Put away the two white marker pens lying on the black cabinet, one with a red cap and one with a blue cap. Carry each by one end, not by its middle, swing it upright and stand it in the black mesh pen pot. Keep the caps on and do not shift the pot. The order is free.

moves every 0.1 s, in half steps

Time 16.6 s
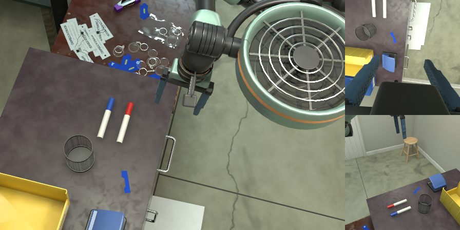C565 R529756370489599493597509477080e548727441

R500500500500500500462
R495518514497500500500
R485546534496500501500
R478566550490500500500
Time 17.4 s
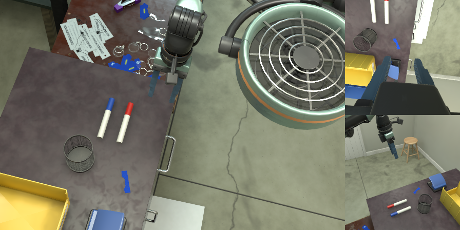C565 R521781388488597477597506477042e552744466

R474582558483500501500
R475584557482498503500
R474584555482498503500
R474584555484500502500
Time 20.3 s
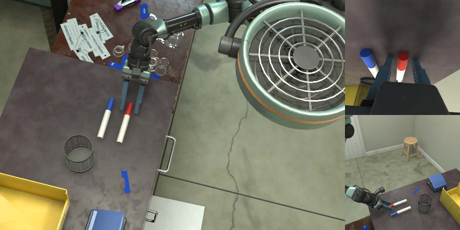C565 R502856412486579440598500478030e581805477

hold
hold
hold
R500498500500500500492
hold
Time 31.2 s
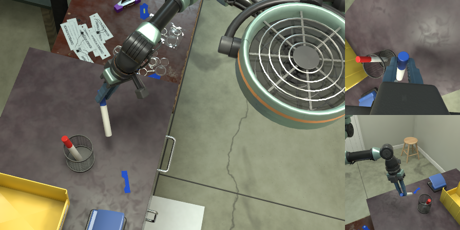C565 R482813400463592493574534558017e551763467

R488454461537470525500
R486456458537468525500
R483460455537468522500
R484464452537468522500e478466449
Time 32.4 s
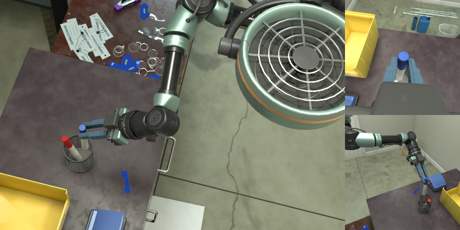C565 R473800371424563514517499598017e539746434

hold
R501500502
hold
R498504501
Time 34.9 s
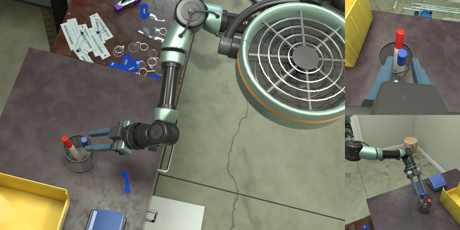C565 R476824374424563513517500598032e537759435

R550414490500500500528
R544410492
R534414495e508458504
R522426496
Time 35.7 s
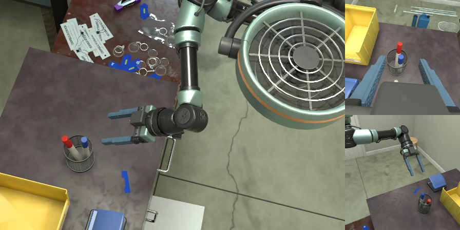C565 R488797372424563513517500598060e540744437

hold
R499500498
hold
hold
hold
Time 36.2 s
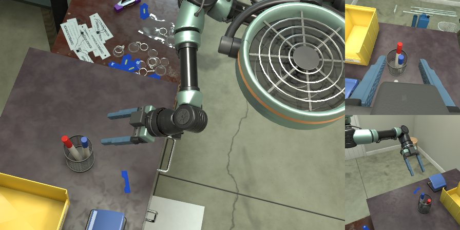C565 R488797371424563513517500598060e540744437

hold
hold
hold
hold
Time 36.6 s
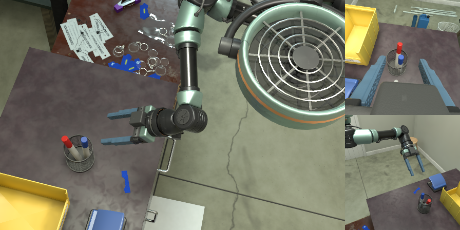C565 R488797371424563513517500598060e540744437

hold
hold
hold
hold
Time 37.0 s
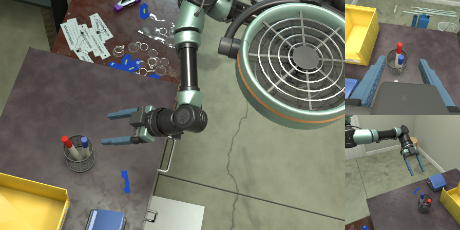C565 R488797371424563513517500598060e540744437

done
